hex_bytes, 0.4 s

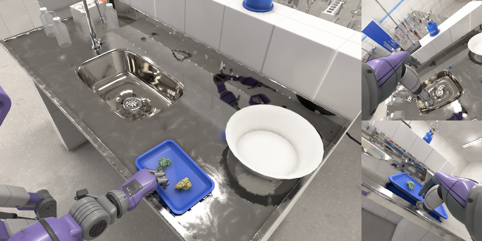R -72 678 376, 36 86 35, 61 -50 61, 16, tips 15 33 124, 21 64 125, 4 64 125, -12 64 122. L -227 207 726, 0 100 0, -72 0 -70, 96, tips 15 12 123, 21 -106 124, 4 -106 125, -13 -107 122. Camera 1556, 0 73 68, 100 -1 0

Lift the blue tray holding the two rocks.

7FE82F827800800800C687F57DF803800800800800800800800800800800800800800800800000800800800800800800800800800800800800
